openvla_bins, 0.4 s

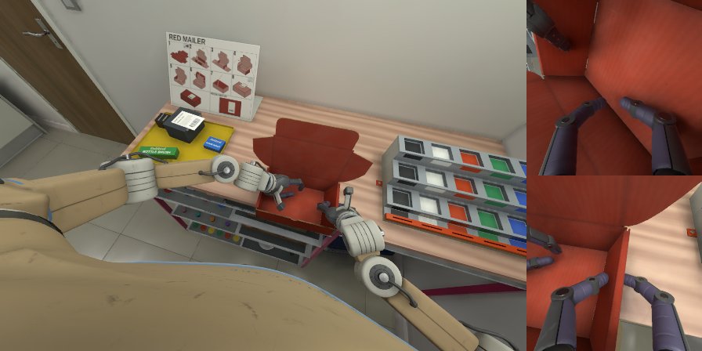R 228 96 656, 8 -16 98, 99 11 -7, 16, tips 0 -16 143, 0 17 143. L 113 57 709, 65 23 73, -70 54 46, 18, tips 0 16 144, 0 -19 146. Base. Head 17 57. Camera 1531, 0 -54 -84

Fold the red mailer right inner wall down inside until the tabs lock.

131 130 144 128 128 128 40 128 120 131 128 140 133 128 128 128 128 128 128 118 128 128 128 128 128 128 128 128 128 128 128
